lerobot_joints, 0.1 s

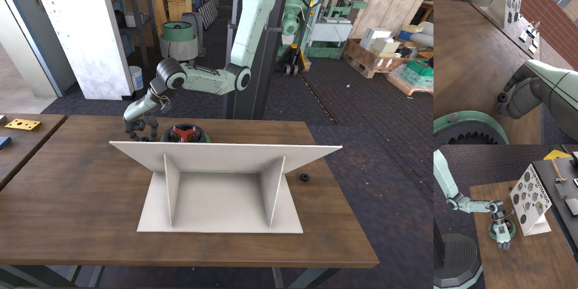R joints 37 11 104 -25 -87 40, 471 -385 23, 0 0 -100, 14 -99 0, 20, tips 20 29 149, 20 83 150, 8 52 90, -14 48 80. Torso joints 670. Base. Camera 1006 -88 511, -74 -5 -68, -9 99 4
{"j1.pos": 37.0, "j2.pos": 11.4, "j3.pos": 103.6, "j4.pos": -25.0, "j5.pos": -87.3, "j6.pos": 39.8, "grip.pos": 17, "thumb_x.pos": 19.7, "thumb_y.pos": 28.5, "thumb_z.pos": 148.6, "index_x.pos": 20.0, "index_y.pos": 83.1, "index_z.pos": 149.7, "middle_x.pos": 7.9, "middle_y.pos": 52.4, "middle_z.pos": 89.8, "ring_x.pos": -13.5, "ring_y.pos": 48.5, "ring_z.pos": 80.0, "t1.pos": 669.7, "forward.pos": 0.0, "left.pos": 0.0, "turn_left.pos": 0.0}

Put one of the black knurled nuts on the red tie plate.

{"j1.pos": 37.0, "j2.pos": 11.3, "j3.pos": 103.6, "j4.pos": -25.0, "j5.pos": -87.0, "j6.pos": 39.9, "grip.pos": 18, "thumb_x.pos": 19.8, "thumb_y.pos": 29.9, "thumb_z.pos": 148.6, "index_x.pos": 19.9, "index_y.pos": 82.3, "index_z.pos": 149.7, "middle_x.pos": 7.9, "middle_y.pos": 52.4, "middle_z.pos": 89.3, "ring_x.pos": -13.5, "ring_y.pos": 48.1, "ring_z.pos": 79.9, "t1.pos": 669.7, "forward.pos": 0.0, "left.pos": 0.0, "turn_left.pos": 0.0}
